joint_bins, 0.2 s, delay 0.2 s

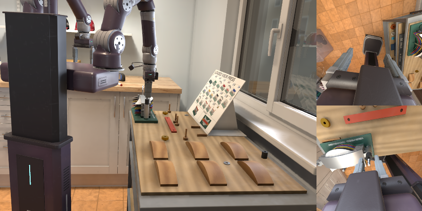R joints 18 16 34 117 -1 13 46, 327 -278 159, -1 0 -100, -90 -45 1, 32. L joints -10 8 22 108 0 42 10, 394 130 289, 0 0 -100, 0 -100 0, 94. Torso joints 851. Base. Camera -1035 -738 455, 93 27 -24, 30 -95 6

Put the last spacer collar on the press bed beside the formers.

159 121 133 138 123 116 120 88 128 129 128 127 128 128 128 255 128 128 128 128
